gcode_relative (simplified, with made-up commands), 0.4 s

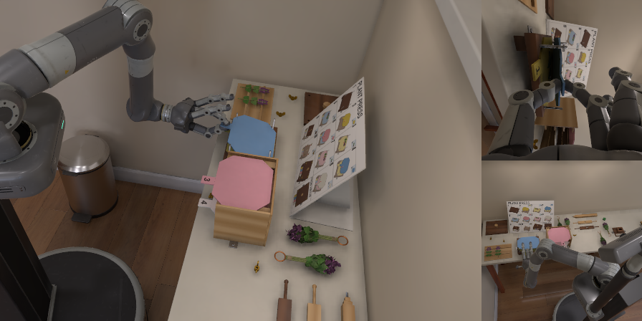R 606 305 89, 95 -30 -5, 5 -2 100, 0, tips 0 -11 174, 30 94 177, 0 9 177, -30 98 175. Base. Camera 419 -738 1006, 17 68 -71, 98 -16 9

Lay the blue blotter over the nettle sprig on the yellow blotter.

G91 G1 X-3.5 Y1.1 Z-26.7 A0.7 B2.6 C0.0 S0.0
